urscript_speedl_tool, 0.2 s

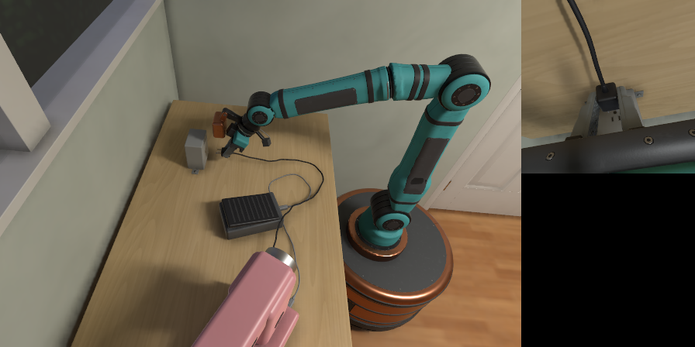R -70 816 817, -48 87 3, -6 0 -100, 25. Base. Camera 879, 4 75 66, 100 -6 0

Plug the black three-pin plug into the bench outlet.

speedl(in_tool([-0.042, 0.000, 0.024, 0.02, 0.02, 0.04]), a=5)
rq_move(254)
set_base([0.000, 0.000, 0.00])
